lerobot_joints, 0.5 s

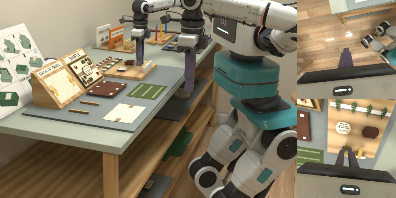R joints 122 81 -122 116 -86 88 65, 372 -398 67, 0 -1 -100, -52 -85 1, 15. L joints 139 64 -122 106 -67 98 3, 400 345 206, -1 0 -100, -57 -82 0, 0. Torso joints 287. Base. Camera 824 1472 626, -24 -90 -36, -97 25 2
{"right_j1.pos": 121.6, "right_j2.pos": 81.1, "right_j3.pos": -121.7, "right_j4.pos": 115.8, "right_j5.pos": -86.2, "right_j6.pos": 87.8, "right_j7.pos": 64.7, "right_grip.pos": 12, "left_j1.pos": 139.0, "left_j2.pos": 64.2, "left_j3.pos": -121.8, "left_j4.pos": 106.4, "left_j5.pos": -67.1, "left_j6.pos": 97.6, "left_j7.pos": 3.1, "left_grip.pos": 0, "t1.pos": 287.3, "forward.pos": 0.0, "left.pos": 0.0, "turn_left.pos": 0.0}

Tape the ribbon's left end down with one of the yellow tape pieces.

{"right_j1.pos": 122.6, "right_j2.pos": 80.7, "right_j3.pos": -120.3, "right_j4.pos": 115.6, "right_j5.pos": -84.9, "right_j6.pos": 89.9, "right_j7.pos": 65.0, "right_grip.pos": 9, "left_j1.pos": 139.0, "left_j2.pos": 64.2, "left_j3.pos": -121.8, "left_j4.pos": 106.4, "left_j5.pos": -67.2, "left_j6.pos": 97.6, "left_j7.pos": 3.1, "left_grip.pos": 0, "t1.pos": 287.3, "forward.pos": 0.0, "left.pos": 0.1, "turn_left.pos": 0.0}
